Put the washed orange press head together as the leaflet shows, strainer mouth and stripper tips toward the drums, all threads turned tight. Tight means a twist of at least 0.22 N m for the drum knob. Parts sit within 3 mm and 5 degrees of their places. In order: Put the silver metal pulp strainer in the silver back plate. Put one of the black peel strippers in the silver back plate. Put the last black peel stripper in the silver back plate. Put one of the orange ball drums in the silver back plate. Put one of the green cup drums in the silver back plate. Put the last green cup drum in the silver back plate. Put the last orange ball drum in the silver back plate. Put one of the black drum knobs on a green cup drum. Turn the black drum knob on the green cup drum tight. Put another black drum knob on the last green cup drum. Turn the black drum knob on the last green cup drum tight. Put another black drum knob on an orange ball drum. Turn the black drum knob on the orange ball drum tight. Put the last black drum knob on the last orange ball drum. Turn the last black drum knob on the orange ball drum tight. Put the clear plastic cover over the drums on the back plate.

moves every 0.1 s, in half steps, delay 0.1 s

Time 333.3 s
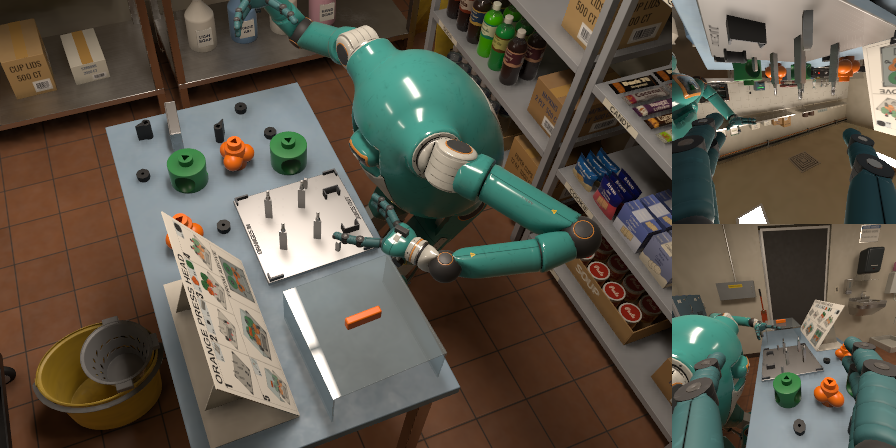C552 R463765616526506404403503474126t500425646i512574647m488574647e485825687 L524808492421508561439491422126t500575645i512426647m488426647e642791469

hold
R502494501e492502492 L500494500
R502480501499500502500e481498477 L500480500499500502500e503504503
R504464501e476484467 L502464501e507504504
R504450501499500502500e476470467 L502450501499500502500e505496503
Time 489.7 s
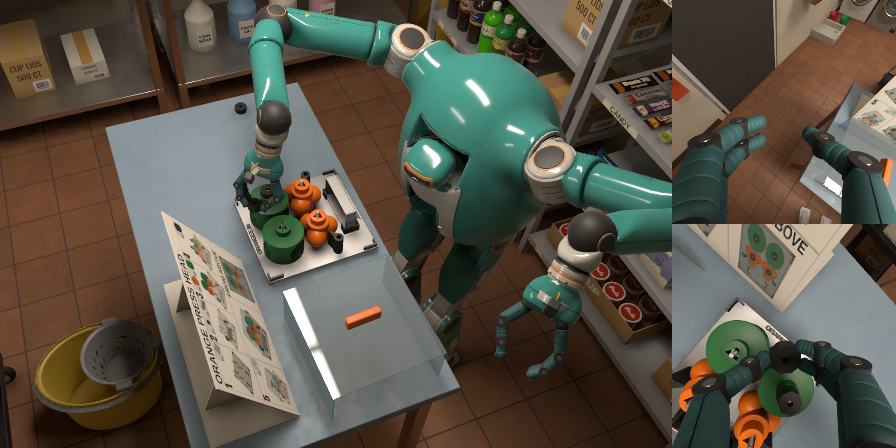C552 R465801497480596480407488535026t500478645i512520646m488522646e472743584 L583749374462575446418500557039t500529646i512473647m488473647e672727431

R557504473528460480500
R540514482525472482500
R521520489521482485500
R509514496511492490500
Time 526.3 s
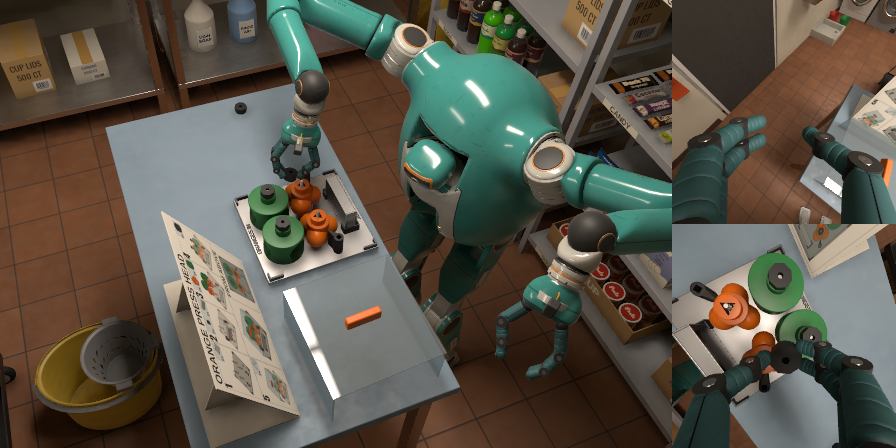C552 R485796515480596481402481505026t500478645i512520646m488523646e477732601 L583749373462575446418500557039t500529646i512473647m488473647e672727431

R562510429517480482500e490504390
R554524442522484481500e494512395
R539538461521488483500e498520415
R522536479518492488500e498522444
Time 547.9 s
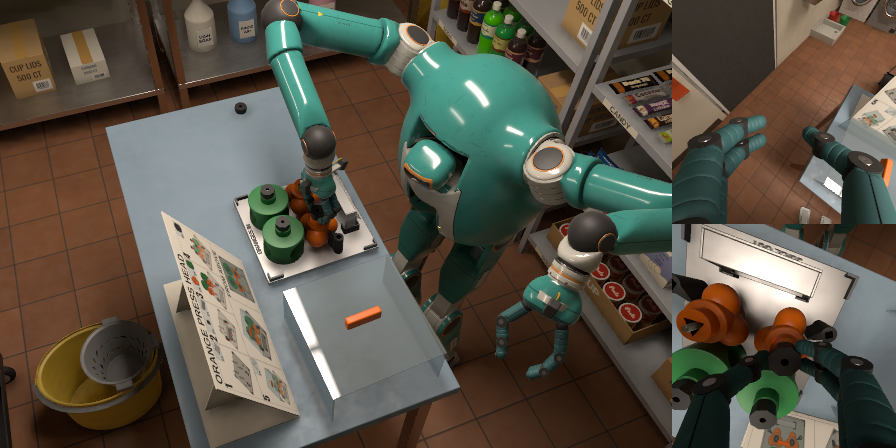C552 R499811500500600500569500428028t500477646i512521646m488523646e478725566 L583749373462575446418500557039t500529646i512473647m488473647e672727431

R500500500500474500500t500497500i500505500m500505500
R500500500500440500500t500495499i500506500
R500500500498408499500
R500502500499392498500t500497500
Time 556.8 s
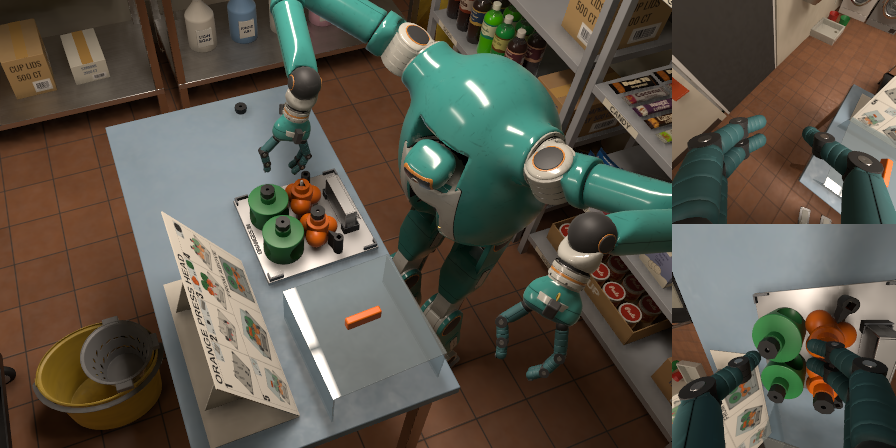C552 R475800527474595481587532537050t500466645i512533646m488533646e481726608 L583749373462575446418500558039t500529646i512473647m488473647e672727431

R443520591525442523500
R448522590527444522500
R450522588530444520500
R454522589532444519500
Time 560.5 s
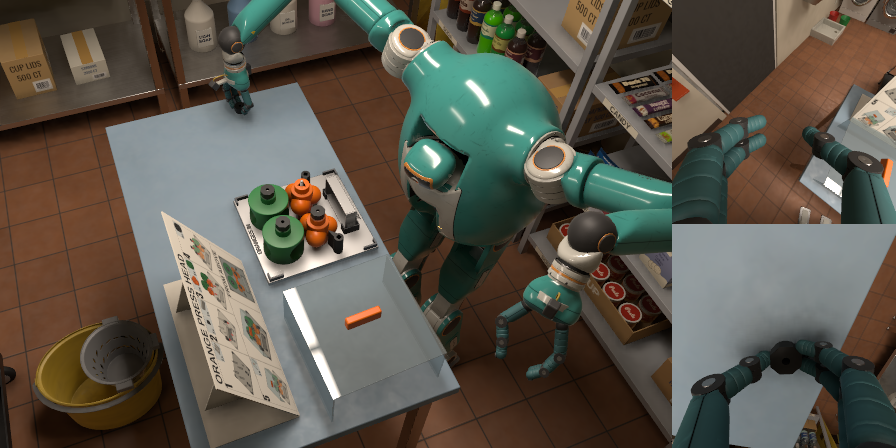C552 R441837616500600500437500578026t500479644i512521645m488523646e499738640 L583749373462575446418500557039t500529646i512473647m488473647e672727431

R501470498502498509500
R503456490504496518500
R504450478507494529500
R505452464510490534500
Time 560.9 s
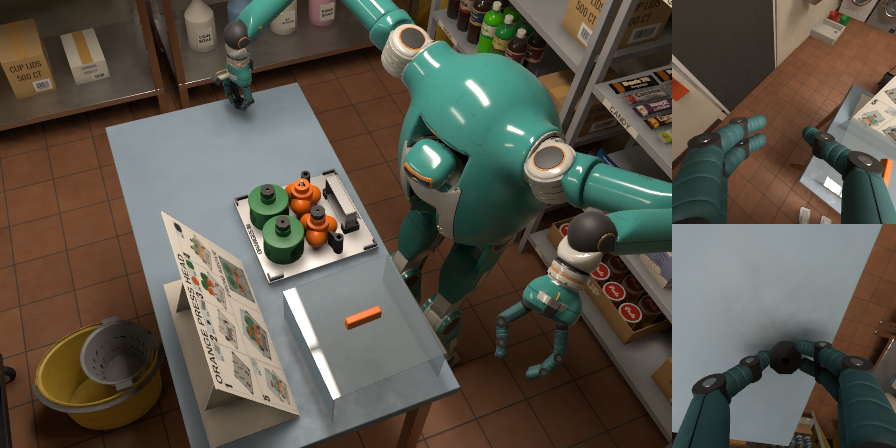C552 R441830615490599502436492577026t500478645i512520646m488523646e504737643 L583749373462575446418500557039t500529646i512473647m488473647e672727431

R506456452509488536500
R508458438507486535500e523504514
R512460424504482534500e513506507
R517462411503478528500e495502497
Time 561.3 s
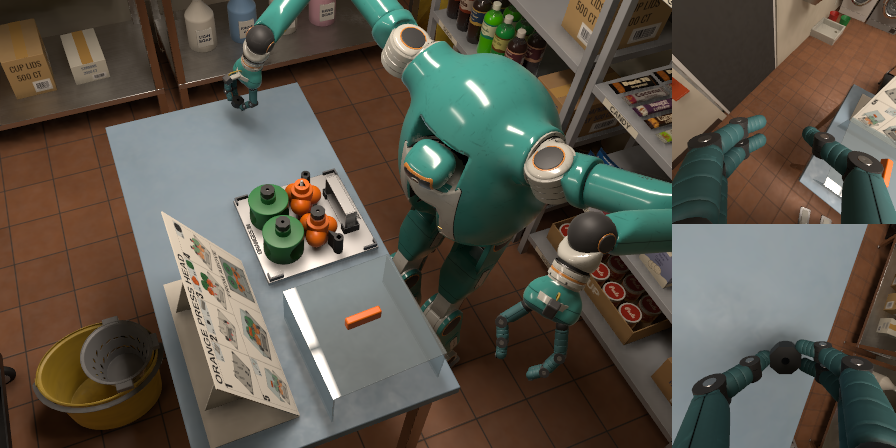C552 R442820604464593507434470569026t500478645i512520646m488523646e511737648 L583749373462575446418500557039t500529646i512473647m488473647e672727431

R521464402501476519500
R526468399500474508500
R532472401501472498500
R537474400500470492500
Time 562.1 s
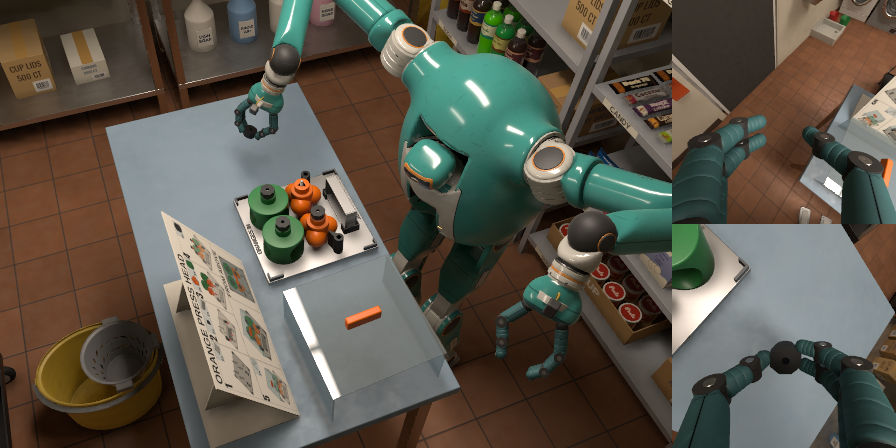C552 R456807561462592491413468538026t500478645i512520646m488523646e498734637 L583749373462575446418500557039t500529646i512473647m488473647e672727431

R561482410506472479500e452474432
R564482413508474477500e453476419
R569488417510474476500e456474414
R573488420510476476500
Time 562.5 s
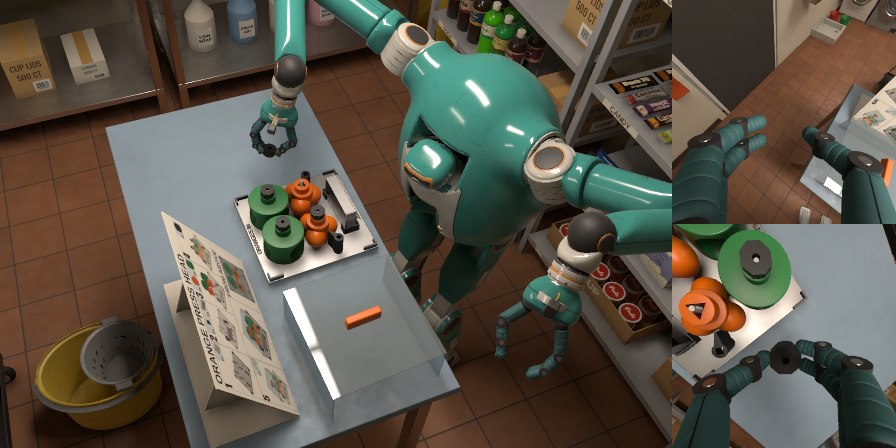C552 R471803541479597490403481518026t500478645i512520646m488523646e487730622 L583749373462575446418500557039t500529646i512473647m488473647e672727431

R577492427513480474500
R570502438514484477500
R553512454513488483500
R534514474507492489500
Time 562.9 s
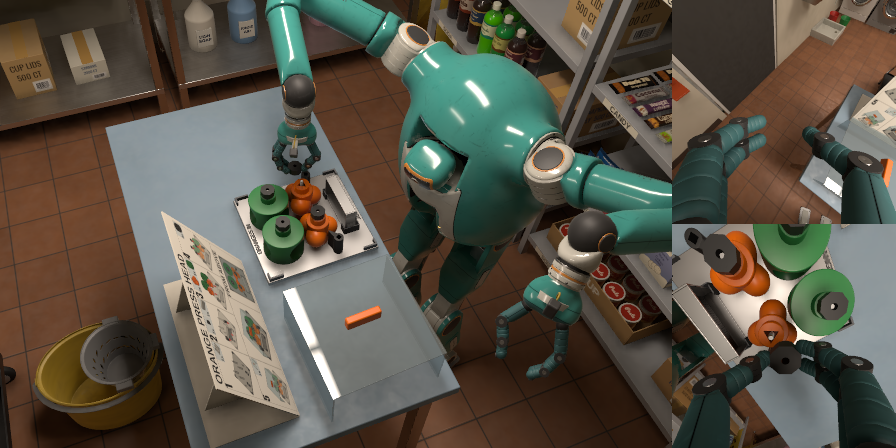C552 R486803526497600498400497502026t500478645i512520646m488523646e479726601 L583749373462575446418500557039t500529646i512473647m488473647e672727431

R515508491
R502502499501500498500
hold
hold
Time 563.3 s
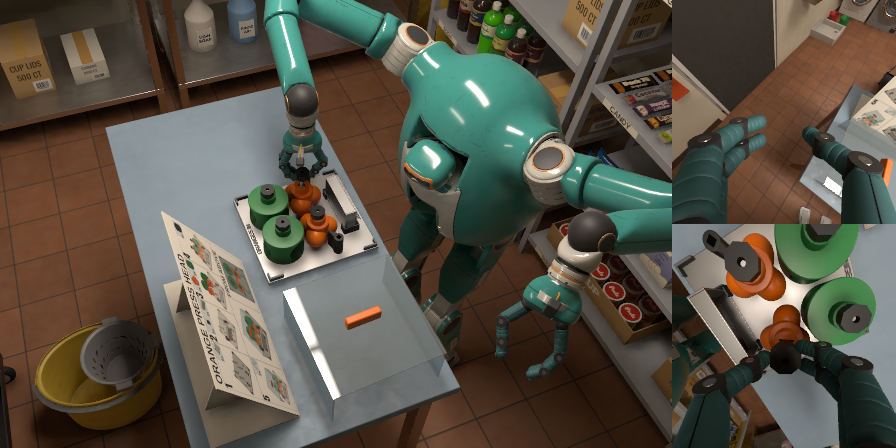C552 R489804524500600500400500500026t500478645i512520646m488523646e478726595 L583749374462575446418500557039t500529646i512473647m488473647e672727431

R499502502500498500500
R499506502
R498510499500496500500
R498510499499496502500
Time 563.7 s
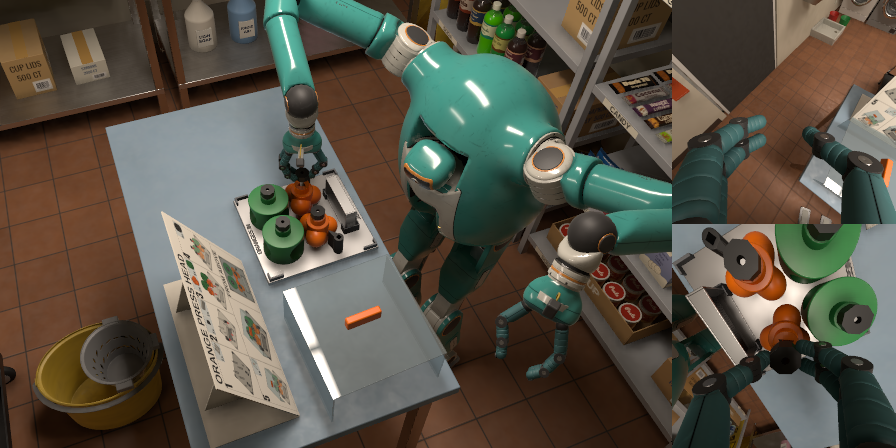C552 R489805524500600500400500499026t500478645i512520646m488523646e478726595 L583749373462575446418500557039t500529646i512473647m488473647e672727431

R498508499499496502500
R500510500
R500510500
R500510500
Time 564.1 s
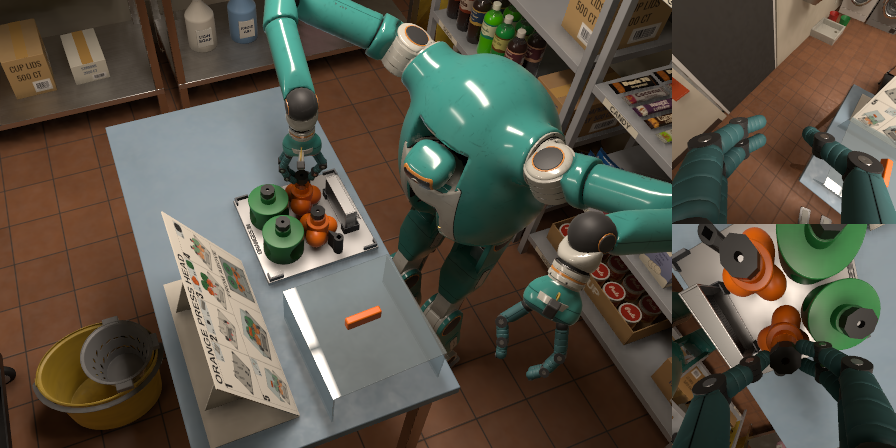C552 R489807524499600500400499497026t500478645i512520646m488523646e477727594 L583749373462575446418500557039t500529646i512473647m488473647e672727431

R500510500
R500510500
R500510500
R500510500
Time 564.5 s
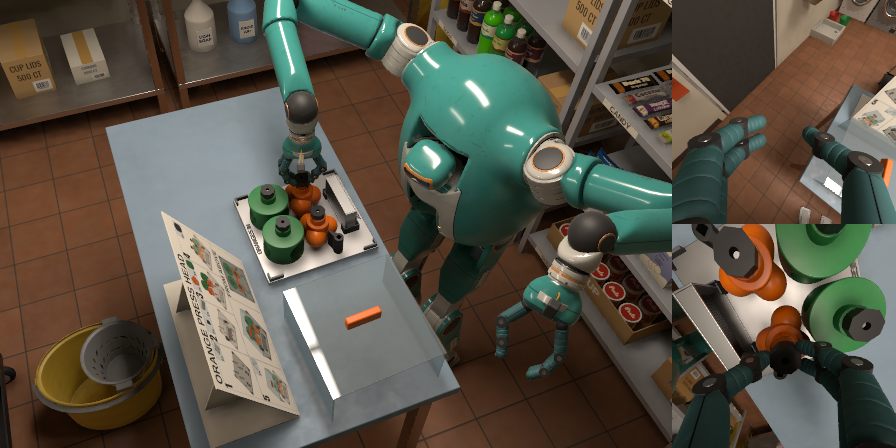C552 R489810524499600500400499497026t500478645i512520646m488523646e477728594 L583749373462575446418500557039t500529646i512473647m488473647e672727431

hold
Rt500511496i500493498m500489497
Rt500513495i500492497m500488497
Rt500514495i500490497m500487497
Ri500491497m500487496
R499504502500510500500t500513496m500487497e502494499
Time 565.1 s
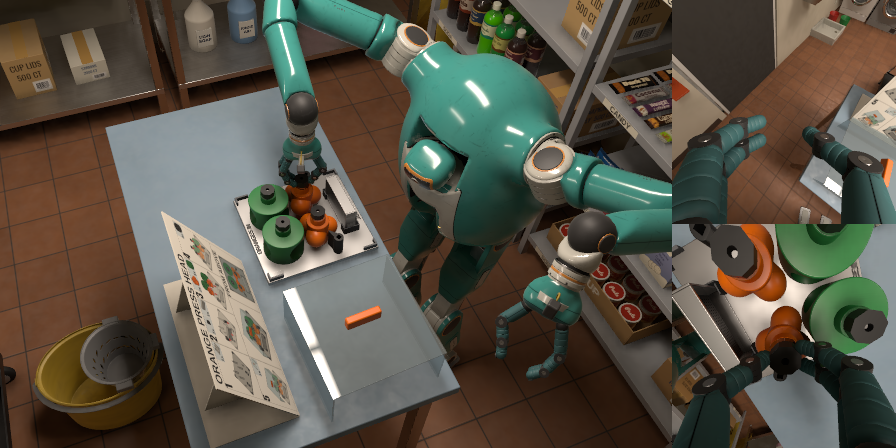C552 R489810524499600500400499497026t500479645i512520645m488523646e476729594 L583749373462575446418500557039t500529646i512473647m488473647e672727431

R500504500500528500500t500512496i500492498m500488497
R500504500500554500500
R500504500500584500500i500493498
R500504500500602500500t500511496m500489497e502492499
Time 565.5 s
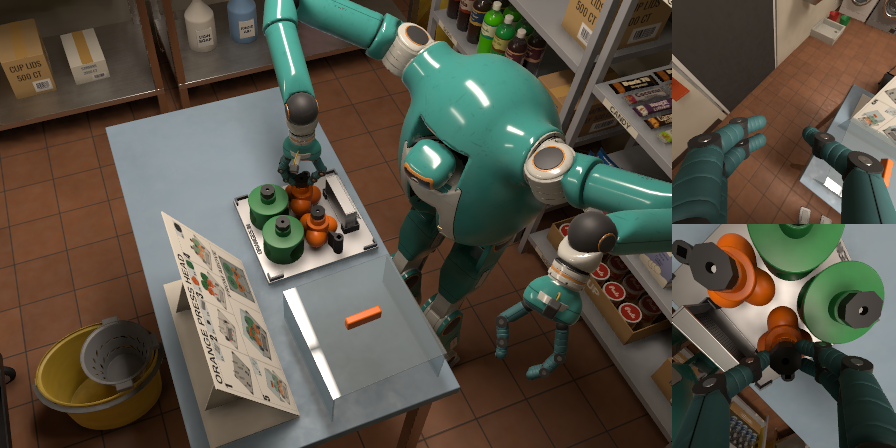C552 R489810524499600500403499525026t500478645i512520646m488523646e477728593 L583749373462575446418500557039t500529646i512473647m488473647e672727431

R502504501500608500500
R502504501500608500500
R502504501500608500500e503490497
R502504501500608500500
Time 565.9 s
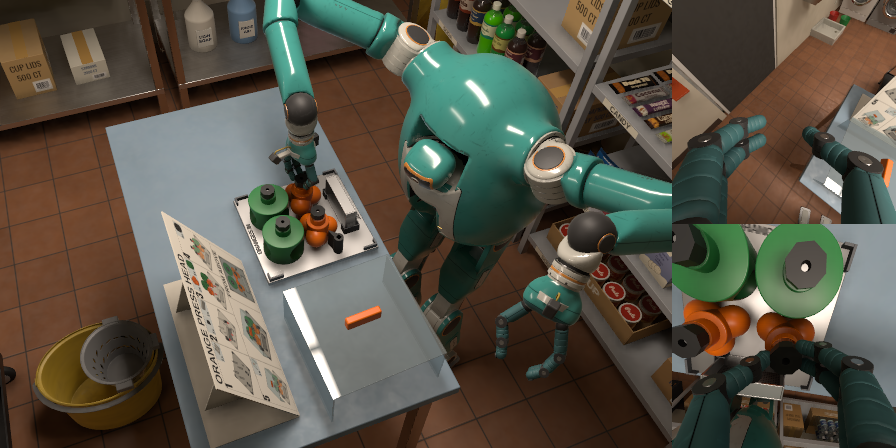C552 R489810524499600500449500586026t500479645i512520646m488523646e477726593 L583749373462575446418500557039t500529646i512473647m488473647e672727431

R502504501499608502500
R502504501499608502500e503490497
R502504501500608500500
R504504501500608500500
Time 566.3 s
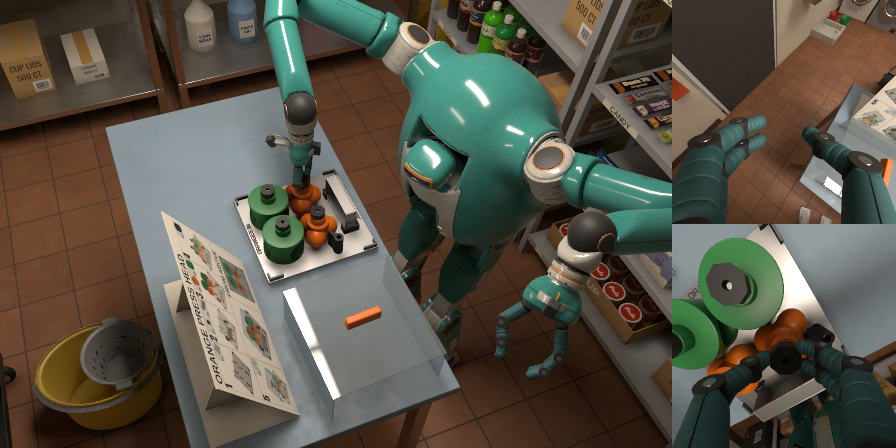C552 R488810524499600500526500597026t500479645i512520646m488523646e478724592 L583749373462575446418500557039t500529646i512473647m488473647e672727431

R504504501500608500500e503492495
R502504499499608502500
R502504499499608502500e504490493
R502504499499608502500
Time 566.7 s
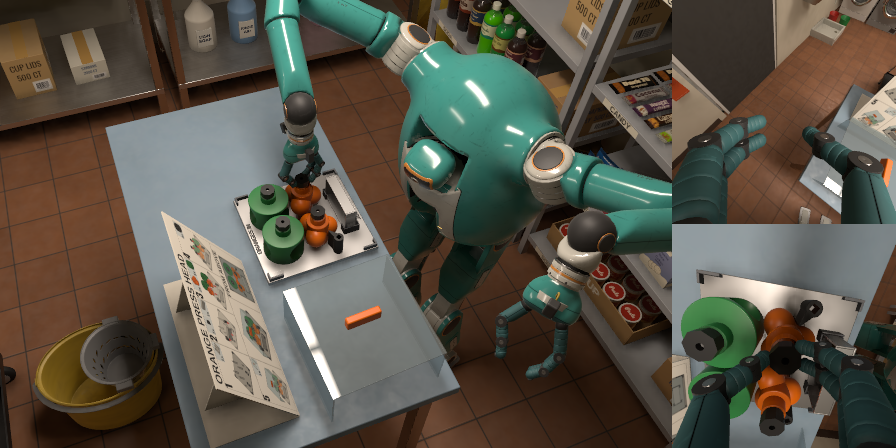C552 R488810524499600500587501549026t500478645i512520645m488522646e479722592 L583749374462575446418500557039t500529646i512473647m488473647e672727431

R502504499500608500500e504490493
R502504499498608499500
R502504499499608502500e506486493
R501504498499608502500
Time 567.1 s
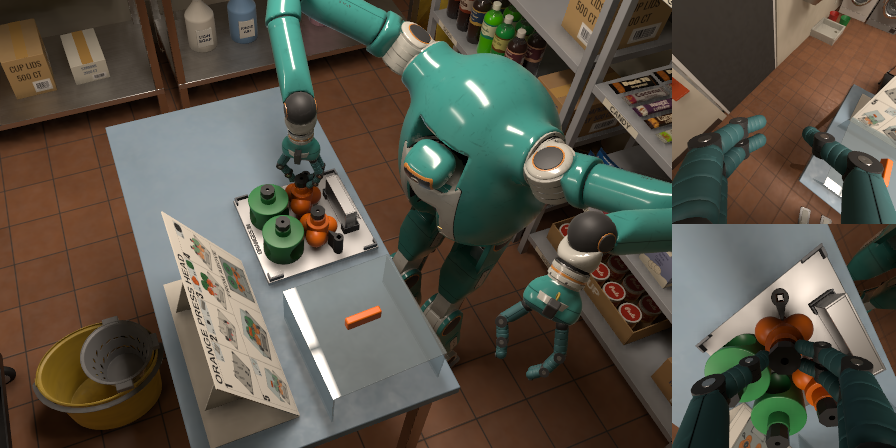C552 R488810525500600500596500472026t500478645i512519645m488522646e480720591 L583749374462575446418500557039t500529646i512473647m488473647e672727431

R501504498500608500500
R501504498500586500500e504490493
R501504498500544500500
hold
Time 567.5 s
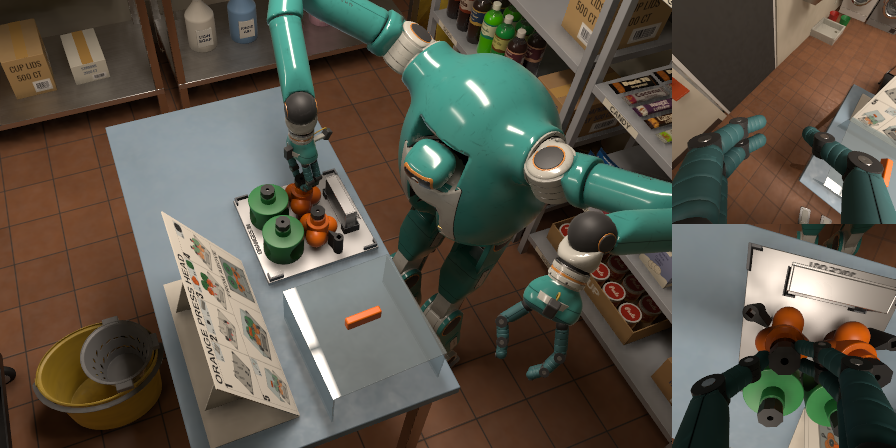C552 R489810525500600500558500419026t500478645i512519645m488522646e481717590 L583749374462575446418500557039t500529646i512473647m488473647e672727431

hold
R500500500
hold
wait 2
R499502498500502500500t500510497i500495499m500492498
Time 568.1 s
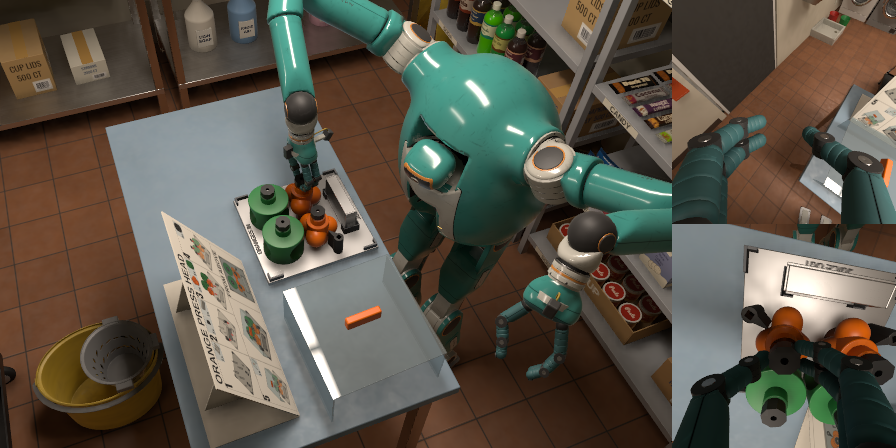C552 R489810525500600500557500418026t500478645i512519645m488522646e481717590 L583749373462575446418500557039t500529646i512473647m488473647e672727431

R499504498500504500500t500504499i500498499m500497499
R499504498500502500500t500499500i500501500m500501500
R498504499500496500500t500498500i500502500m500502500
R498504499500488500500t500497500i500503500m500503500
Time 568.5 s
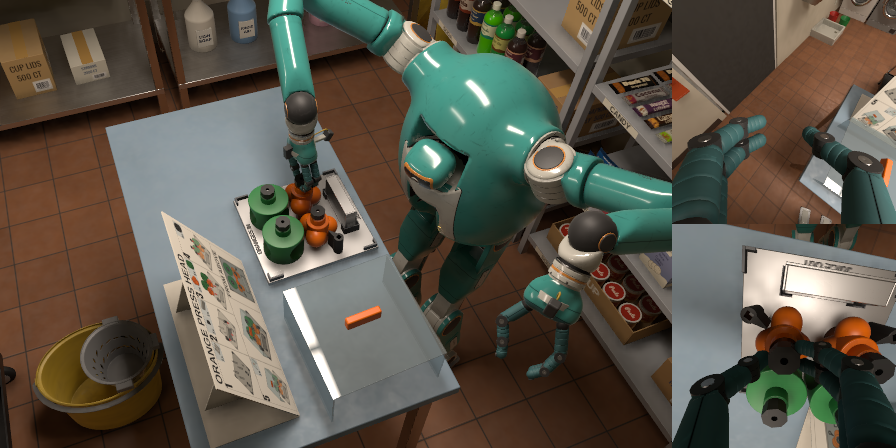C552 R489811524500600500556500417028t500476645i512520645m488523646e481717590 L583749374462575446418500557039t500529646i512473647m488473647e672727431

R498504499500474500500t500496500i500504500m500504500
R500502500500440500500i500504500
R501500498500408500500i500504500
R501500498501392498500t500499500i500503501e495510503
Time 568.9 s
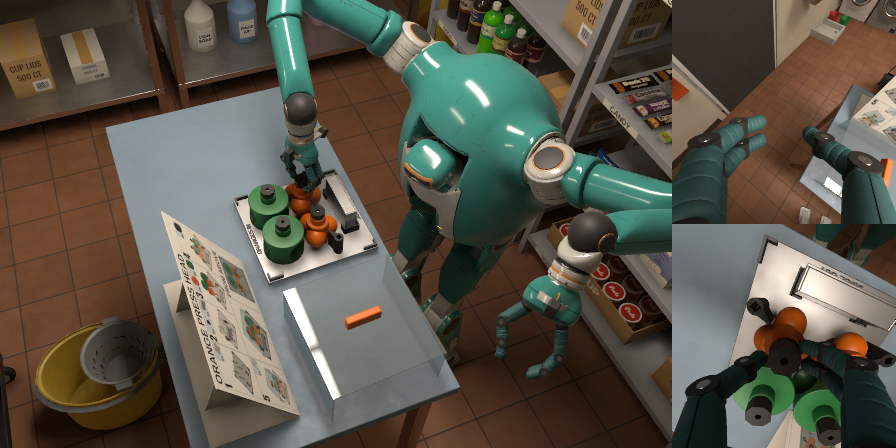C552 R489811524499600499580500440036t500472645i512524645m488527646e481718590 L583749373462575446418500557039t500529646i512473647m488473647e672727431

R498500499501388498500t500499500i500503501m500501500
R500500500500388500500
R500500500500388500500e495510503
R501500498501388498500i500501500
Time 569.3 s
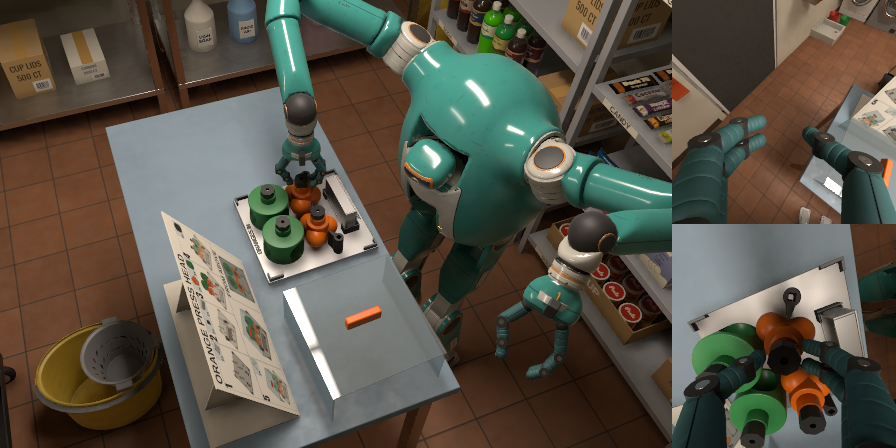C552 R489811524499600500598501518039t500471645i512527646m488527646e479721591 L583749373462575446418500557039t500529646i512473647m488473647e672727431

R501500498501388498500
R500500500500388500500e497508503
R502500501500390500500
R502500499501388498500
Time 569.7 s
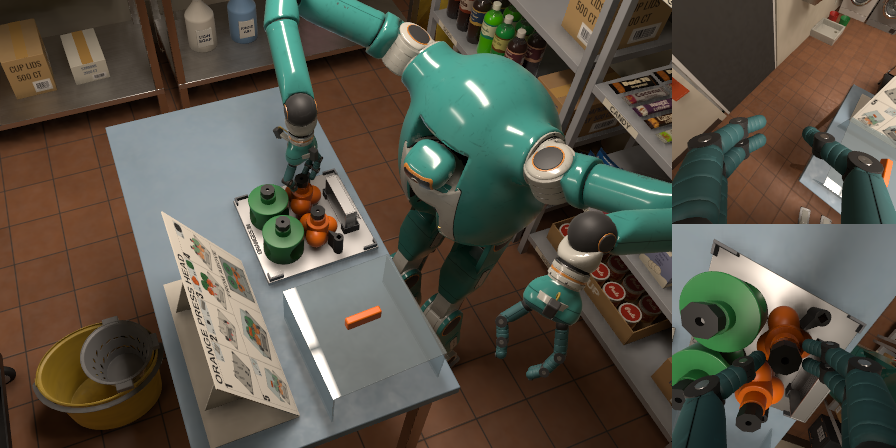C552 R489811524499600500553501585040t500471645i512528646m488528646e478723592 L583749373462575446418500557039t500529646i512473647m488473647e672727431

R500502500501388498500e497508503
R500502500501388498500t500499500
R500500500498388499500
R500500500498388499500e499506504
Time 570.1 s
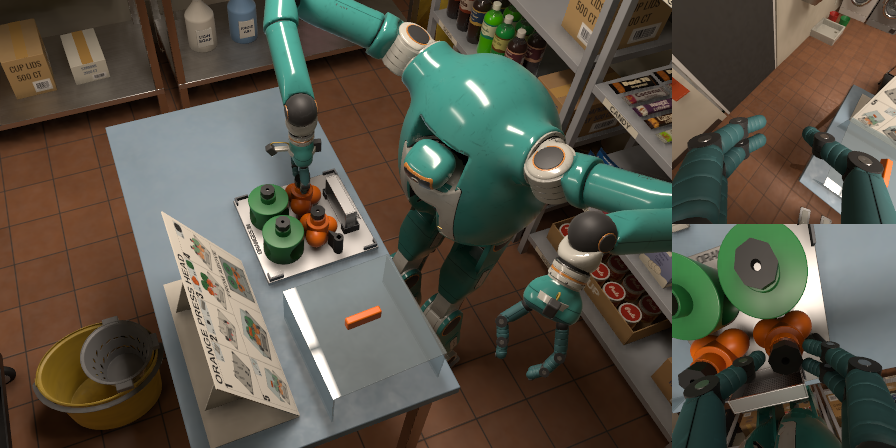C552 R489811524500600500473500596040t500471645i512528646m488528646e478725592 L583749373462575446418500557039t500529646i512473647m488473647e672727431

R502500501501390498500
R502500501501390498500
R499502502501388498500
R499500502500388500500e497506503
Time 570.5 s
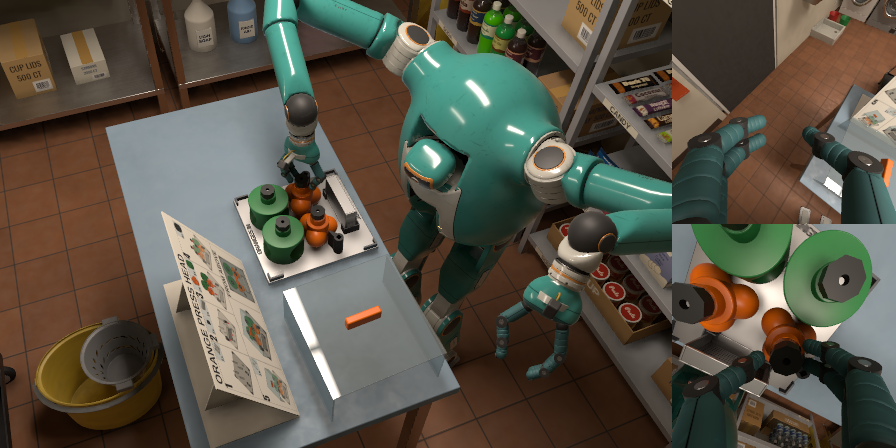C552 R489811524500600500411500545041t500470645i512528646m488528646e477727593 L583749373462575446418500557039t500529646i512473647m488473647e672727431

R500500500500388500500
R500500500500388500500
R500498500501388498500e499506504
R500500500501388498500
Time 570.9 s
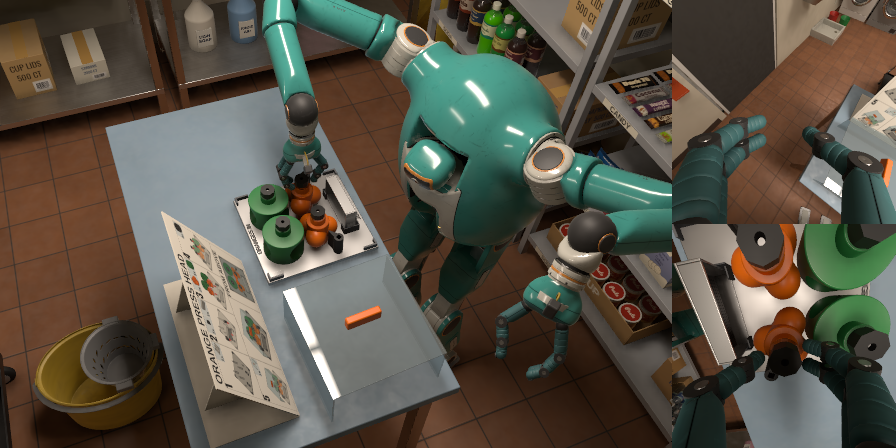C552 R489811524499600500407499464041t500470645i512528646m488528646e476729594 L583749373462575446418500557039t500529646i512473647m488473647e672727431

R500500500501388498500
R499502502501388498500e498506501
R498500499500396500500
R500500500500436500500
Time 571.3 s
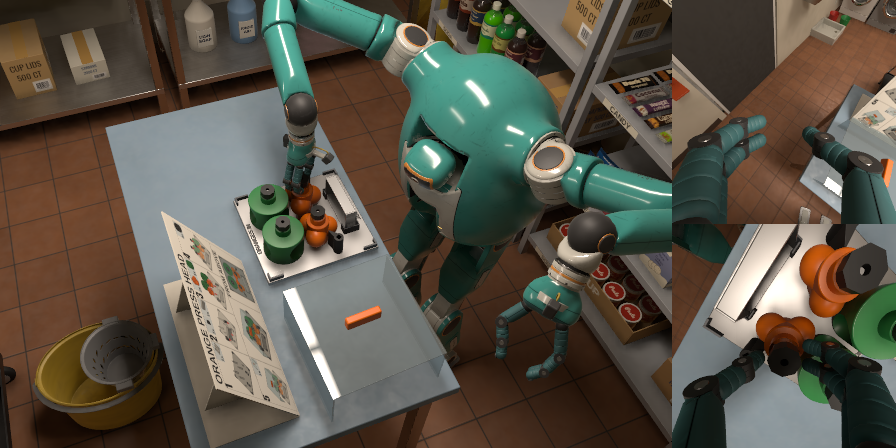C552 R489811524500600500464500407041t500470645i512528646m488528646e476731594 L583749373462575446418500557039t500529646i512473647m488473647e672727431

R500500500500476500500
hold
R500500500
Rt500503500i500496500m500497500
R500500500500504500500t500510500m500496500
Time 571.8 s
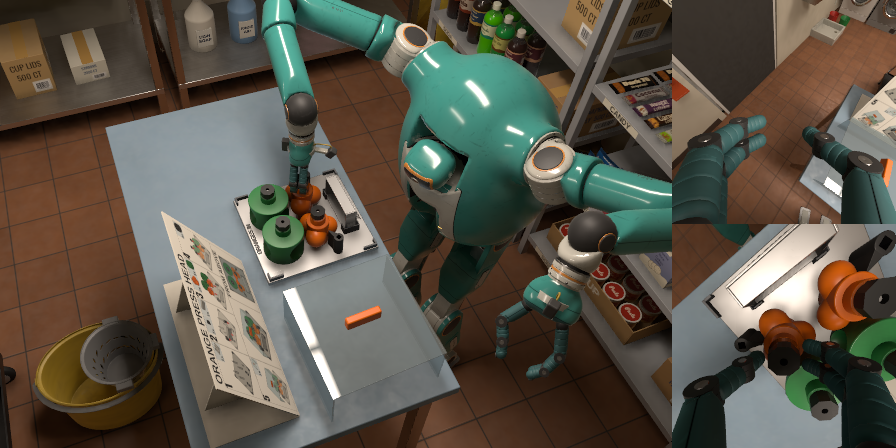C552 R489811524499600500483500402041t500470645i512528646m488528646e476731595 L583749373462575446418500557039t500529646i512473647m488473647e672727431

R500500500500506500500i500496500
R500500500500506500500t500504500i500496500m500496500
R501500498500506500500t500499500i500496500m500496501
R501500498500506500500t500498500i500496501
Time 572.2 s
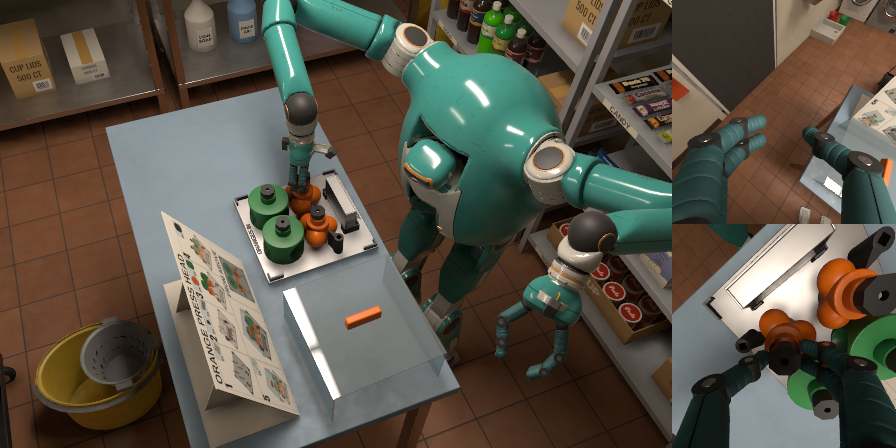C552 R489811525499600500479500402030t500477646i512524646m488524646e476731595 L583749374462575446418500557039t500529646i512473647m488473647e672727431

R500500500500508500500t500504499i500499500m500499500
R500500500500518500500t500511497i500496498m500497498
R502500501500534500500t500515495i500493497m500494497
R500500500500566500500t500514495i500492497m500492497e502492499
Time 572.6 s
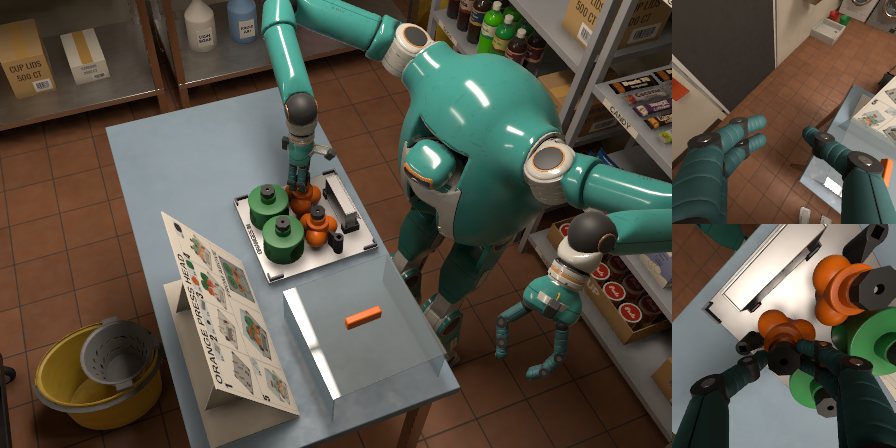C552 R489811524499600500471500404028t500477645i512521646m488523647e476731595 L583749373462575446418500557039t500529646i512473647m488473647e672727431

R501500498499594502500t500514496i500491498m500491498
R501500498499606502500t500513496
R501500498499610502500e503490497
R501500498500610500500i500491497
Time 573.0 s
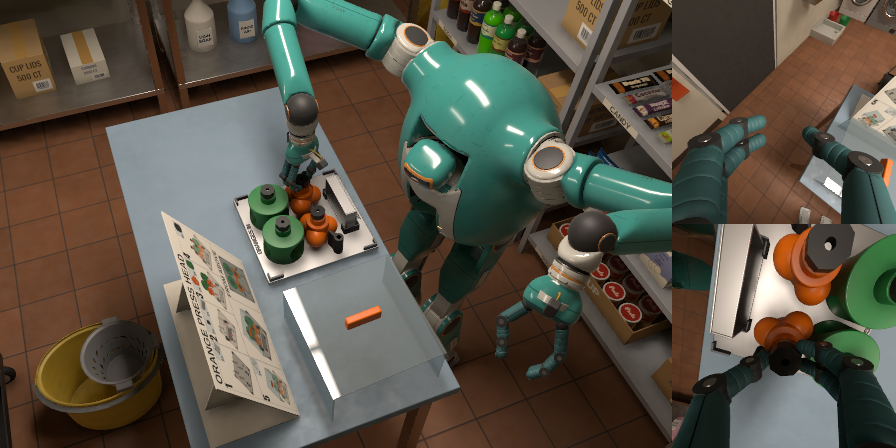C552 R489811524499600500421499439026t500478645i512521646m488522646e476730594 L583749373462575446418500557039t500529646i512473647m488473647e672727431

R501500498500608500500
R501500498499610502500e503490497
R500500500499610502500
R500500500499608502500
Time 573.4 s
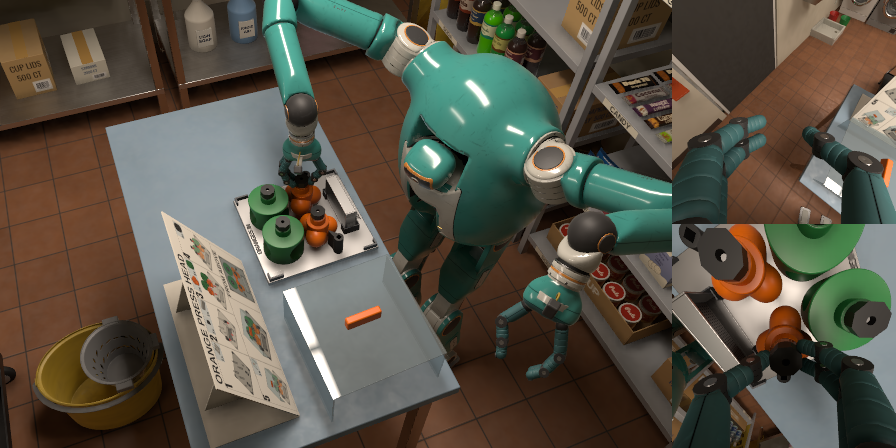C552 R489811524499600500401500516026t500479645i512521646m488523646e477728593 L583749373462575446418500557039t500529646i512473647m488473647e672727431

R500500500500610500500e503490497
R500500500500610500500
R500500500500610500500
R500500500499610502500e503492497
